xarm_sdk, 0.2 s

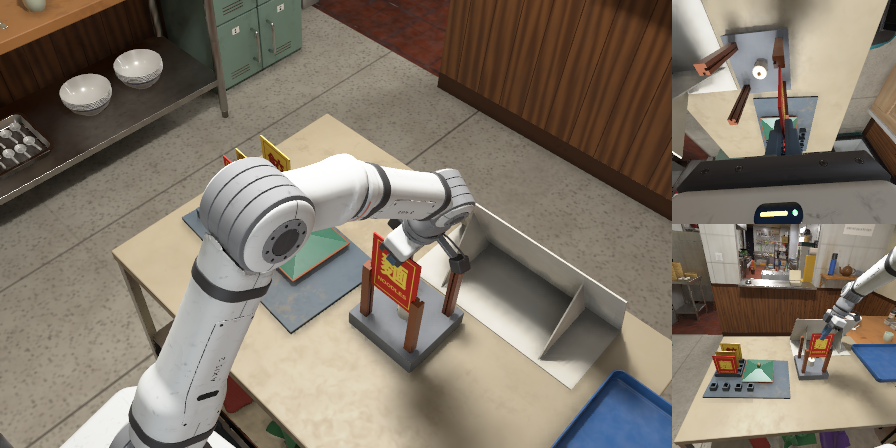R 565 -45 280, 5 34 -94, -99 15 0, 2. Base. Camera -85 -384 1207, 53 38 -76, 59 -81 1
arm.set_servo_cartesian([565.4, -45.0, 280.1, -180.0, 20.2, -98.8])
arm.set_gripper_position(16)
base.move(0.0, 0.0, 0.0)

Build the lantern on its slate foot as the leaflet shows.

arm.set_servo_cartesian([565.5, -44.9, 234.9, -179.9, 20.1, -98.8])
arm.set_gripper_position(2)
base.move(-0.2, 0.0, 0.0)
